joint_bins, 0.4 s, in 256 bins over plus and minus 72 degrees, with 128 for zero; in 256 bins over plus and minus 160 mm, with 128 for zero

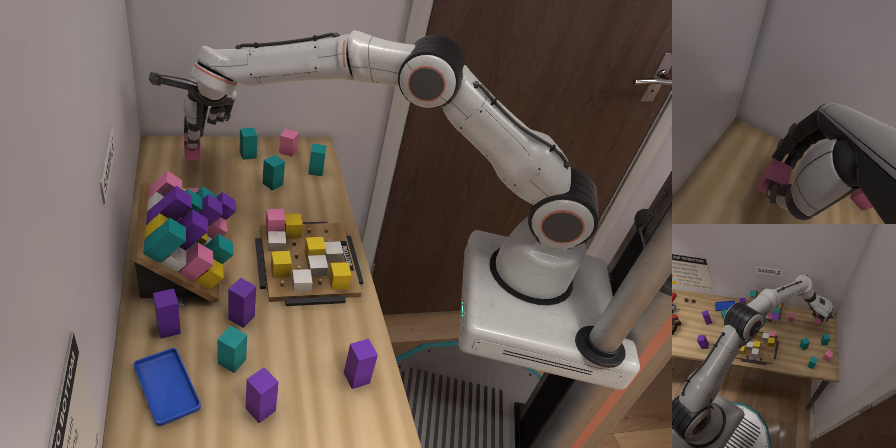R joints 5 50 60 -58 62 75, 859 -176 91, 17 2 -99, 30 -95 3, 30, tips 21 41 176, 34 91 178, 9 92 177, -14 58 84, -30 58 76. Torso joints 457. Base. Camera 381 932 892, 8 -75 -66, -97 -20 12

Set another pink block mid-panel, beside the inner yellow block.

121 102 166 122 122 145 28 128 128 128 128 128 128 128 128 128 127 129 125 127 129 125 128 128 128 128
